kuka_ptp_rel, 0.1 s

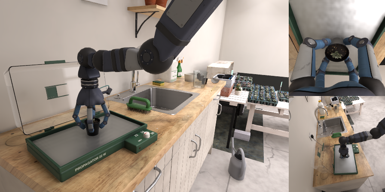R joints -21 29 63 1 -92 -135, 434 168 76, 0 0 -100, -91 41 0, 47, tips 0 -32 147, 33 0 146, 0 31 147, -31 0 146. Torso joints 610. Base. Camera -203 376 388, 78 -55 -29, -57 -82 3

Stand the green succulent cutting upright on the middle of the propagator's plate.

PTP_REL {A1 -0.01, A2 -0.03, A3 0.05, A4 -0.29, A5 -0.03, A6 0.30}
GRIP(32.1)
